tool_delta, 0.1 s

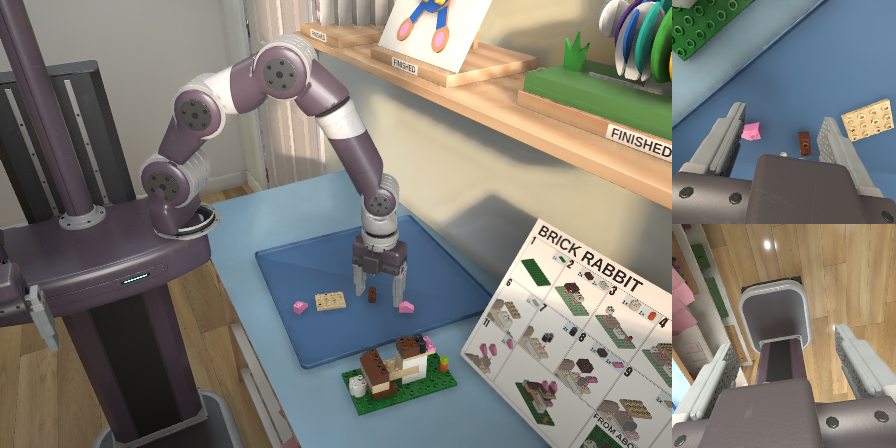R -464 482 486, 0 100 0, -90 0 -43, 94. L 56 655 791, -2 100 -1, -89 -1 46, 71. Base. Camera 742, -2 52 85, 100 5 0

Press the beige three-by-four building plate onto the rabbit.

R500500500500500500500 L491548511500499473500 B500500500
